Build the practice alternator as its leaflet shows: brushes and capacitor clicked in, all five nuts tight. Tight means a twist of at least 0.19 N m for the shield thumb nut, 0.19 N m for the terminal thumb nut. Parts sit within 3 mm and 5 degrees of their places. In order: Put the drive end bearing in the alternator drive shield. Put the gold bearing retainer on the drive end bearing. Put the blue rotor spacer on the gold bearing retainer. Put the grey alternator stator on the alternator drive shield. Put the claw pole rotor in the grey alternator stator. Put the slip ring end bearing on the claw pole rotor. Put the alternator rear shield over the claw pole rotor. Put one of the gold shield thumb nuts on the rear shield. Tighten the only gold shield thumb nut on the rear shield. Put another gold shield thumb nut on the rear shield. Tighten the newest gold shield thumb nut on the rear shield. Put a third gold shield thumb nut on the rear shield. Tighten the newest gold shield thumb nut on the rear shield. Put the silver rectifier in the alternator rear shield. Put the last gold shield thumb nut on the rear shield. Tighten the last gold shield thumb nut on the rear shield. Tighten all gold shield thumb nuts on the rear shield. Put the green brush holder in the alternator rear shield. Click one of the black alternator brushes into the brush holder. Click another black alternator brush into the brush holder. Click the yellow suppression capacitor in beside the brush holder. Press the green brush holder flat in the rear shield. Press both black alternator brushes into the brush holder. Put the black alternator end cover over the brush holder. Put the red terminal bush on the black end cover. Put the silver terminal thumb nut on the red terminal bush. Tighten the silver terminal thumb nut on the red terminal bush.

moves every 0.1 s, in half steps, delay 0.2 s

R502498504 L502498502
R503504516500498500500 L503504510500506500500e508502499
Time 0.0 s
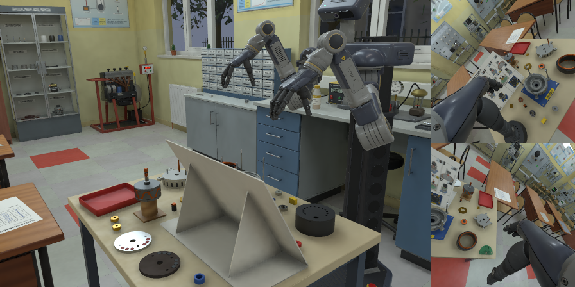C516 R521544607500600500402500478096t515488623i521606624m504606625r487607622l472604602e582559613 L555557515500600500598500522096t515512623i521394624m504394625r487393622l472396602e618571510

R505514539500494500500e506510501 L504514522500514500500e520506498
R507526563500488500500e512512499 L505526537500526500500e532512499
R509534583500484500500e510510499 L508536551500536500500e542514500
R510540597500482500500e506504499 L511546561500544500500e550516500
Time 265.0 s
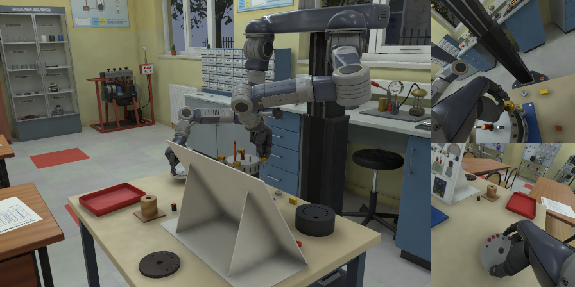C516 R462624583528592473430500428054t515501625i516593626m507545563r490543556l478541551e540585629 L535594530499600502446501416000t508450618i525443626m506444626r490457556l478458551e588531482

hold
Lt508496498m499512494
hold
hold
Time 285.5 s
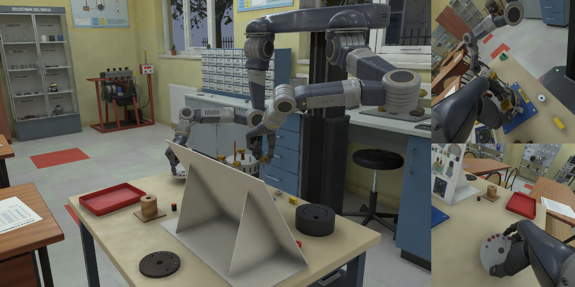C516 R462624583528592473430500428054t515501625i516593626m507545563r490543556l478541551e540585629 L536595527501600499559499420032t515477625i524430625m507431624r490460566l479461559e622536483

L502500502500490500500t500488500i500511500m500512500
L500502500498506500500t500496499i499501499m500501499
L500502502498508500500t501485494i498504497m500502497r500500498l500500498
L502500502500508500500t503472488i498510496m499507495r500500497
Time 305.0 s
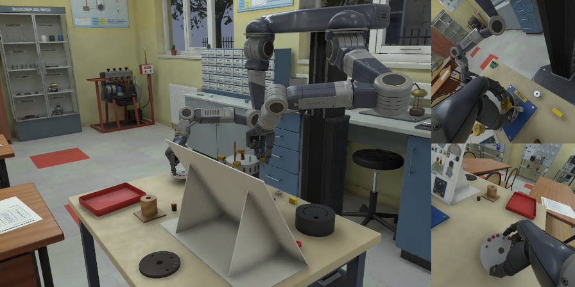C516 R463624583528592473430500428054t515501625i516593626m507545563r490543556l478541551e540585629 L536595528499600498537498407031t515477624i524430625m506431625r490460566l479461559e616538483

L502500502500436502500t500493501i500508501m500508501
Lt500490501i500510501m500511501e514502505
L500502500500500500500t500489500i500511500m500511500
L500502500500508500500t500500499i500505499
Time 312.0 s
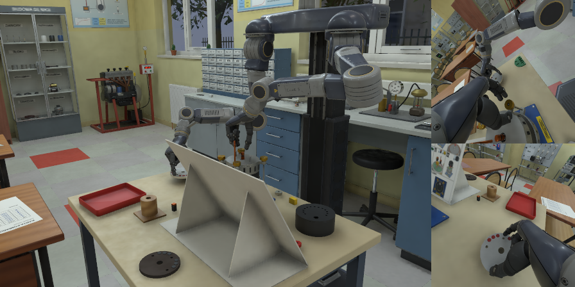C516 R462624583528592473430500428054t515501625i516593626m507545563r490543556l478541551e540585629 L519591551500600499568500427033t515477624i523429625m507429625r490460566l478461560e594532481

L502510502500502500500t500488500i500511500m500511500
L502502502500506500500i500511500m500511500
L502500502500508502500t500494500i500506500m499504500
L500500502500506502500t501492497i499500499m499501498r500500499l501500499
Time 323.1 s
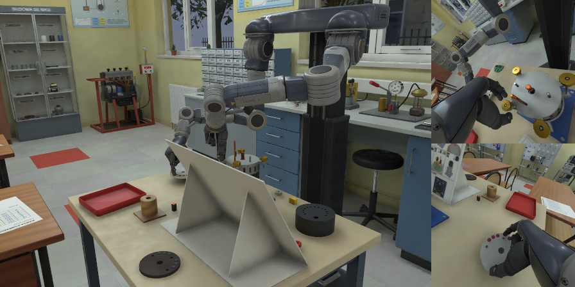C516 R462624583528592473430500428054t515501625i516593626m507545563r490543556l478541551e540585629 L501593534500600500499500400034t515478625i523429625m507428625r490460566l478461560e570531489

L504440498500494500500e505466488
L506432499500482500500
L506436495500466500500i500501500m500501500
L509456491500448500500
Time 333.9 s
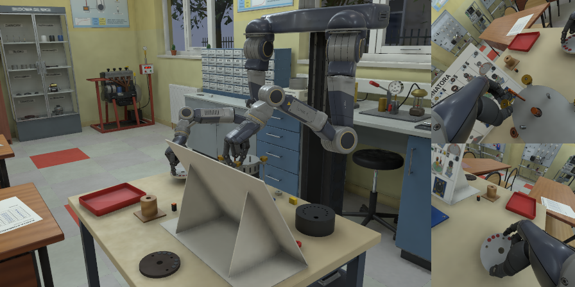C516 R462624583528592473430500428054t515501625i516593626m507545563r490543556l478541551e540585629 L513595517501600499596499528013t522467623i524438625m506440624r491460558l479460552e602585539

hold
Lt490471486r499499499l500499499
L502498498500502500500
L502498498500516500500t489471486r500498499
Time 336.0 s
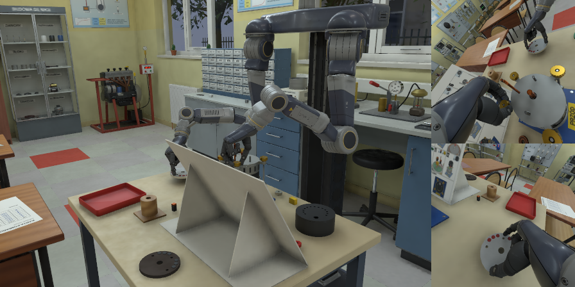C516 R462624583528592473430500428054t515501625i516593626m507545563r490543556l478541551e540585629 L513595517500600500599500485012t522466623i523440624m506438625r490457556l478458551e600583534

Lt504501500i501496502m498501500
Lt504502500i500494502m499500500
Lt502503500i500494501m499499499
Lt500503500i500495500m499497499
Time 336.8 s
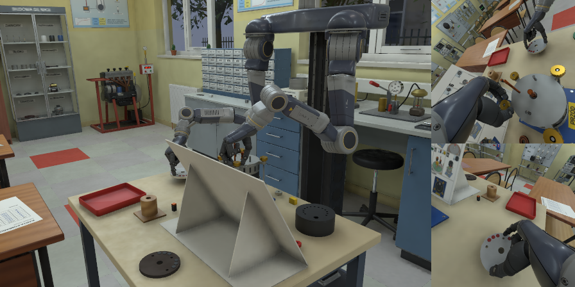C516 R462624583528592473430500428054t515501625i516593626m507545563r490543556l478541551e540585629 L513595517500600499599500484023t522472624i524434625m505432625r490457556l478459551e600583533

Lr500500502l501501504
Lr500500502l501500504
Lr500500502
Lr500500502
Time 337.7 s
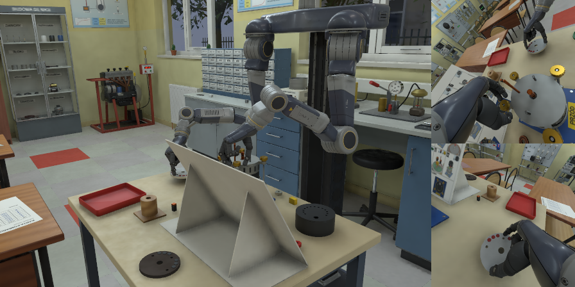C516 R462624583528592473430500428054t515501625i516593626m507545563r490543556l478541551e540585629 L513595517500600500599500484034t516478624i524429626m506429625r490459565l479461560e600583534

R502430500 L502472500
R506420497 L506464499500500500500
R513416491500502500500 L513460493
R523418484500504500500 L532466481
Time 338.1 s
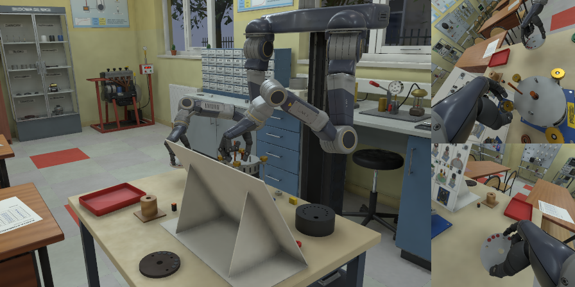C516 R463609583528592473430500428054t515501625i516593626m507545563r490543556l478541551e538585628 L514589517501600499599499483034t516478624i524429626m506429625r490460566l479461560e598582530

R534422475500504500500 L555476465
R543432466500506500500 L577484450
R550442458500508500500 L587486443
R556454455500508500500 L589488442
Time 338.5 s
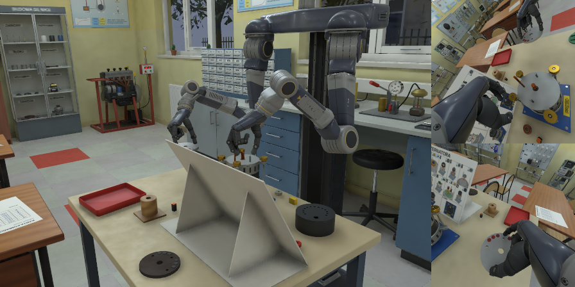C516 R468594579526592472428500431054t515501625i516593626m507545563r490543556l478541551e537585627 L522584511500600499599500483034t516478624i524429626m506429625r490460566l479461560e599582529

R560460451500508500500 L587488441
R563464449500508500500 L579490449
R563466449500510498500 L566496458
R561468449498510498500 L545510472
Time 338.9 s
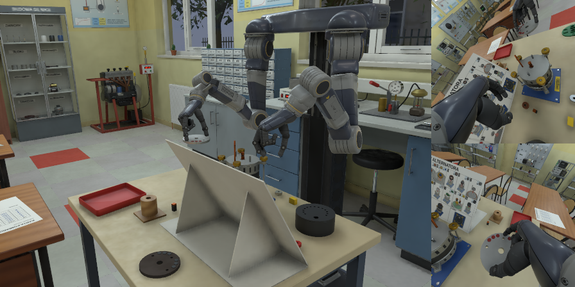C516 R482583566524593471423500436054t515501625i516593626m507545563r490543556l478541551e541585629 L542581497500600500599500483034t516478624i524429626m506429625r490460566l479461560e604582530

R561466449498508500500 L523524488
R560466451500508500500 L510522497
R560466451500510500500 L504510500
R563464449498510500500
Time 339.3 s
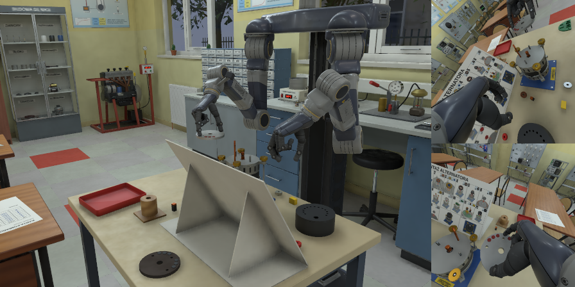C516 R495577555523592469419500442054t515501625i516593626m507545563r490543556l478541551e541585627 L549585493500600500599500483034t516478624i524429626m506429625r490460566l479461560e606583532

R563466449500508500500
R560466451500508500500
R558468453500510500500e508488451
R552476458498508500500
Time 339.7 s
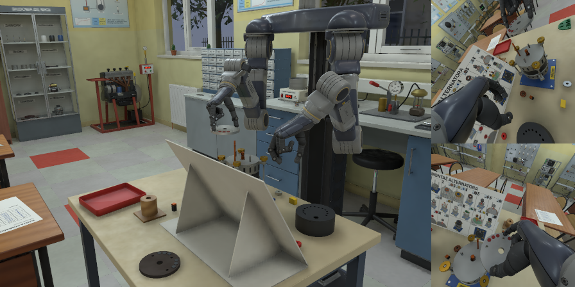C516 R508569543520592467415500448054t515501625i516593626m507545563r490543556l478541551e540583619 L549585493501600500599499483034t516478624i524429626m506429625r490460566l479461560e606583532

R545484466498506498500
R532502477500504498500
R521522484500504500500
R513532493
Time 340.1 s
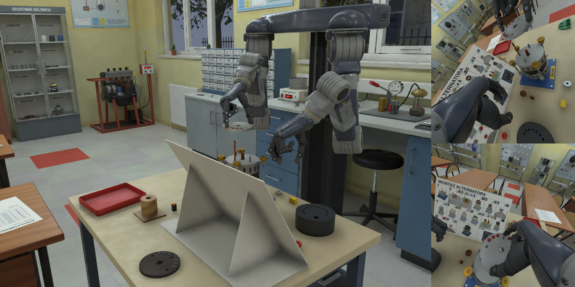C516 R517567535519592466412500452054t515501625i516593626m507545563r490543556l478541551e542581612 L549585492501600500599499483034t516478624i524429626m506429625r490460566l479461560e606583532

R506532501
R502522504
hold
hold
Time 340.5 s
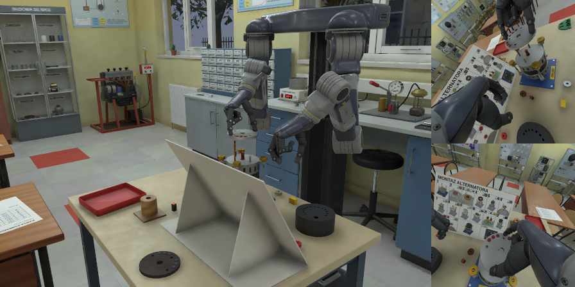C516 R519573533518592466411500453054t515501625i516593626m507545563r490543556l478541551e543583617 L549585493501600500599499483034t516478624i524429626m506429625r490460566l479461560e606583532

R500498502
hold
R500502504498500500500
R500506504496498498500
R500508504
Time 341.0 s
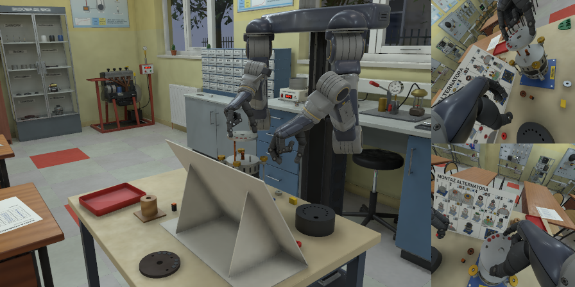C516 R519574533518592465412500453054t515501625i516593626m507545563r490543556l478541551e543583618 L549585492501600500599499483034t516478624i524429626m506429625r490460566l479461560e606583532

R500508504498498500500
R500510504
R500510502
R502510502
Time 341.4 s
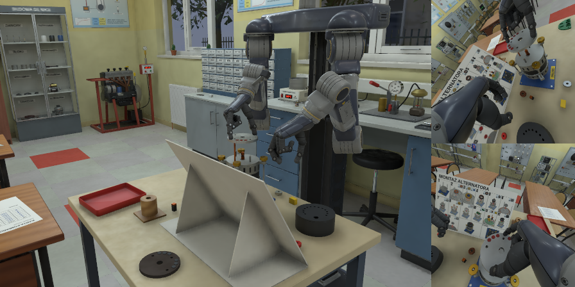C516 R519576533520591464412500452054t515501625i516593626m507545563r490543556l478541551e543584620 L549585493501600500599499483034t516478624i524429626m506429625r490460566l479461560e606583532

R502510504
R500510504
R500508502
R500508502
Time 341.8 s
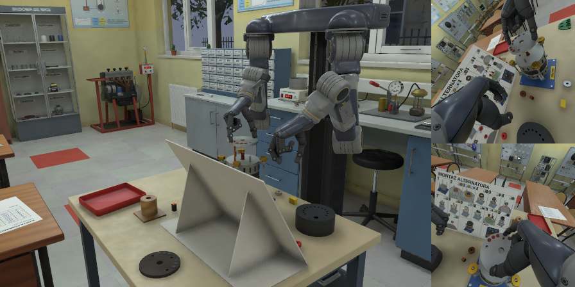C516 R519579534520591464412500452054t515500625i516593626m507545563r490543556l478541551e544584623 L549585492501600500599499483034t516478624i524429626m506429625r490460566l479461560e606583532

R502508502
R502510504
R502510504
R500508502
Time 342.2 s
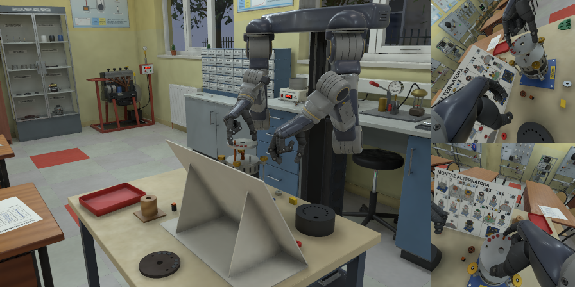C516 R519581533520591464412500452054t515500625i516593626m507545563r490543556l478541551e544585625 L549585492501600500599499483034t516478624i524429626m506429625r490460566l479461560e606583532

R500508502
R500510504
R502510504
R502508502
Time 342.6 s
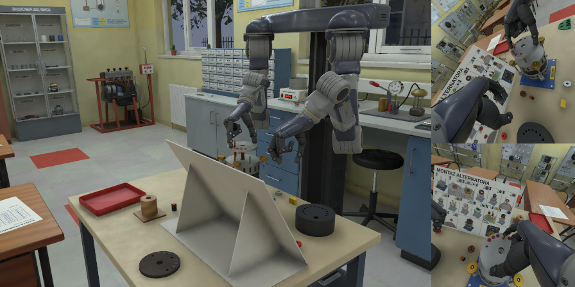C516 R519583533520591464412500452054t515500625i515593626m507545563r490543556l478541551e544585626 L549585493501600500599499483034t516478624i524429626m506429625r490460566l479461560e606583532

R500508502
R500510502
R500510504
R502508504
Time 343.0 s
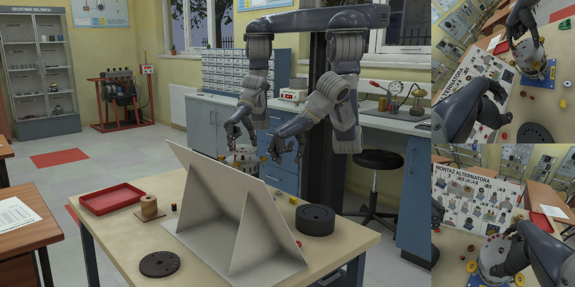C516 R519586533520591464412500452054t515500625i515593626m507545563r490543556l478541551e544585628 L549585493501600500599499483034t516478624i524429626m506429625r490460566l479461560e606583532

R502508502
R502508502
R500510502
R500510502
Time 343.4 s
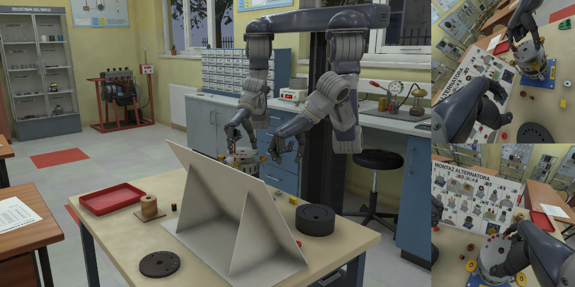C516 R519588533520591464412500452054t515500625i515593626m507545563r490543556l478541551e544585630 L549585493501600500599499483034t516478624i524429626m506429625r490460566l479461560e606583532

R500510504
R502510504
R500510502
R500508502
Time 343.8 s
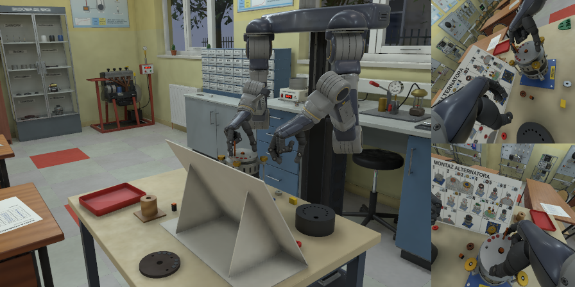C516 R519591534520591464412500452054t515500625i515593626m507545563r490543556l478541551e544585631 L549585493501600500599499483034t516478624i524429626m506429625r490460566l479461560e606583532

R500508502
R502508502
hold
hold
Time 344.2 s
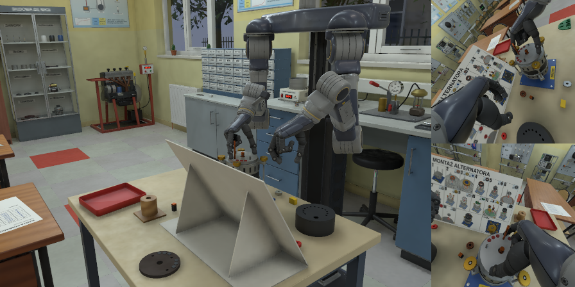C516 R519593533520591464412500452054t515500625i515593626m507545563r490543556l478541551e544586632 L549585493501600500599499483034t516478624i524429626m506429625r490460566l479461560e606583532

R500500502i501473499
Rt501521500i501480501m500499502r500499501l500500501
Rt500507501i500494501m500499507r501496504l501499503
Rt500496500i500505500r500498508l501498507
Rt500493499i500507499m500500506r500499507l500499504
Rt500492499i500508499m500500506
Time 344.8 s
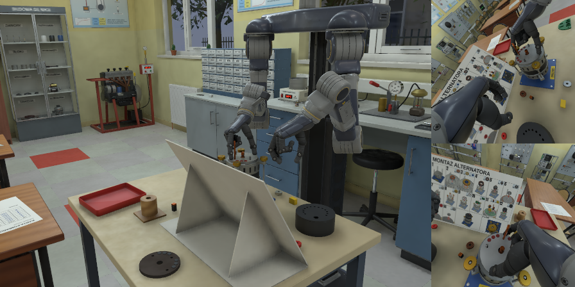C516 R519593533520591464412500452053t515500625i515593626m507544568r490540559l478541553e545586633 L549585493501600500599499483034t516478624i524429626m506429625r490460566l479461560e606583532

R502498502t499494499i499505499r500500502l500500502
R502478504t499497499i499501500r500500502
R501452506500502500500t500501500i500498500
R497440516502506498500t500502500l501500501
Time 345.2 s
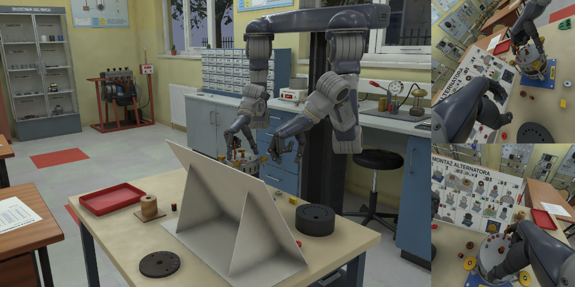C516 R519593533520591464412500452065t515492624i515601625m507544574r490540565l478540557e544586633 L549585492501600500599499483034t516478624i524429626m506429625r490460566l479461560e606583532

R494444528506510497500t500504500i500499500l501500501
R486468547513520493500t500511500i500491500
R480496567517528491500t500506501i500494501
R477518582519534492500t500509501i500490501m500500498r500500498l500500499
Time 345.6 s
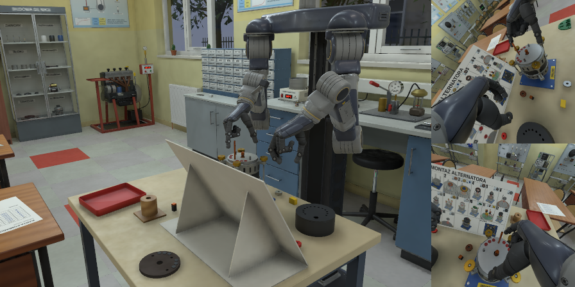C516 R518582536519592465410502456062t515494624i515599625m507544575r490540566l479539559e544585626 L549585492501600500599499483034t516478624i524429626m506429625r490460566l479461560e606583532

R474532592521538492500t500504500i500497500m499500500r500499500l500500501
R474538594523540492500t500501499i500499499
R474540594523542492500t500500499i500501499m500500501r500500501
R472538594523542494500t500499500i500502500
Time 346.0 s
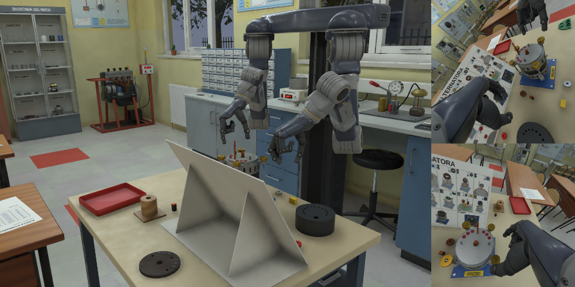C516 R513585553518595473403513480046t515505625i515588626m506544574r490540565l479539559e544585630 L549585493501600500599499483034t516478624i524429626m506429625r490460566l479461560e606583532

R472538594523542494500t500511500i500489500m500500498r500501498l500500498 L500500502
R474538592522542496500t500502500i500498500m500499500r500500499l500499500
R474538590522540498500t500507500i500494500m500500499l500500499
R480528571516530499500t500496500i500504500m500500501r500500501l500500501
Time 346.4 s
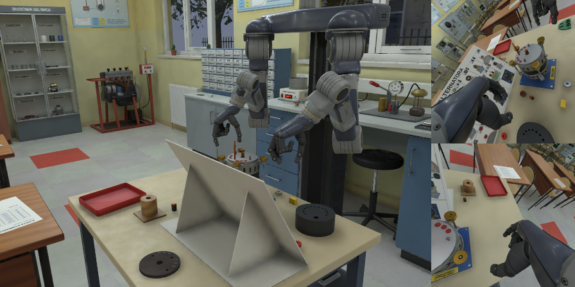C516 R507594573516597483403519514044t515506625i515588626m506544574r490540566l479539560e545586638 L549585493501600500599499483034t516478624i524429626m506429625r490460566l479461560e606583532

R488518545510520499500
R491512533508514501500
R491512531508514501500
R491512531508514501500e514500505
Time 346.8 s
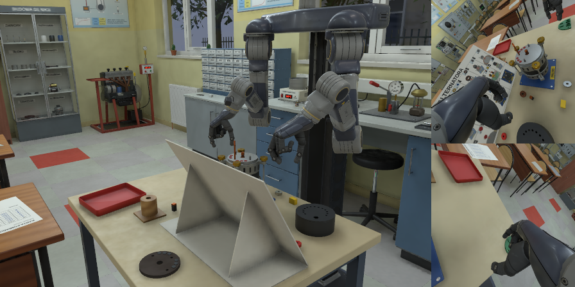C516 R502600589515599492410517539043t515507625i515587626m506544574r490540566l478539560e547585645 L549585493501600500599499483034t516478624i524429626m506429625r490460566l479461560e606583532

R493514532506514501500e518500502
R485522555512524501500e525498508
R479532578518536502500
R474536588518540502500
